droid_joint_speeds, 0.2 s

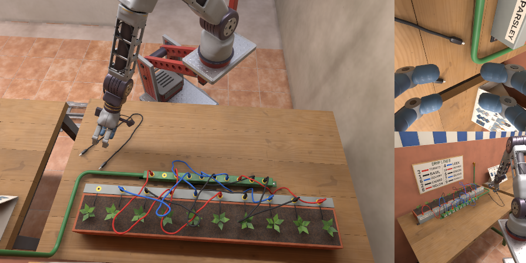R joints 91 37 113 -25 -8 -12, 262 -662 117, 4 -60 -80, 59 -63 51, 40, tips 18 -28 130, 18 28 130, -18 28 130, -18 -28 131. Torso joints 450. Base. Camera 810 -717 939, -33 36 -87, 72 69 1

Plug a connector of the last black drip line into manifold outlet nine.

[0.01, 0.13, -0.45, 0.63, 0.80, -1.47, 0.69, 0.000, 0.000, 0.000, 0.000, 0.000, 0.000, 0.000, 0.000, 0.000, 0.000, 0.000, 0.000, 0.000, 0.000, 0.000, 0.00]
